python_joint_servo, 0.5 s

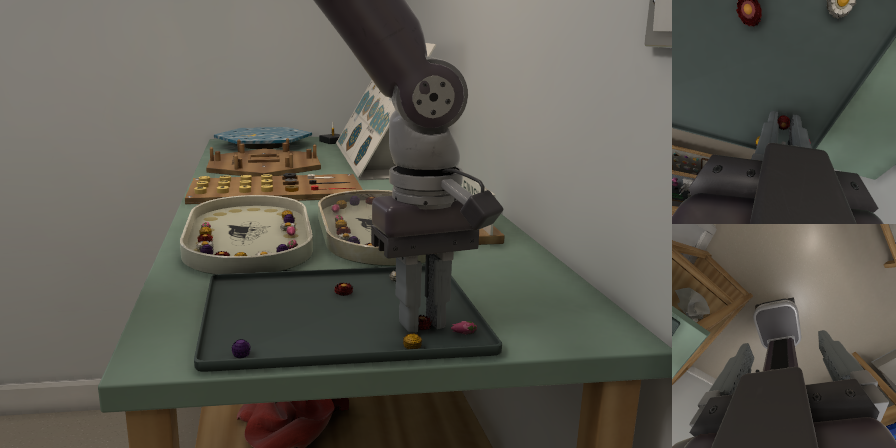R joints -17 14 14 128 0 23 17, 334 -106 234, 0 0 -100, 0 -100 0, 94. L joints 27 64 33 46 1 37 105, 499 413 18, 1 0 -100, 73 68 0, 19. Torso joints 813. Base. Camera 708 -193 304, -43 86 -28, 89 45 -1
right.servo_j([-0.293, 0.251, 0.247, 2.240, 0.000, 0.404, 0.293])
right.gripper.move(0.094)
left.servo_j([0.474, 1.109, 0.572, 0.801, 0.010, 0.652, 1.835])
left.gripper.move(0.019)
torso.move(0.813)
base.move(0.000, 0.000, 0.000)

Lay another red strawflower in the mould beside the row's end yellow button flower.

right.servo_j([-0.294, 0.250, 0.247, 2.241, -0.001, 0.404, 0.295])
left.servo_j([0.501, 0.984, 0.608, 0.887, -0.003, 0.655, 1.835])
left.gripper.move(0.017)
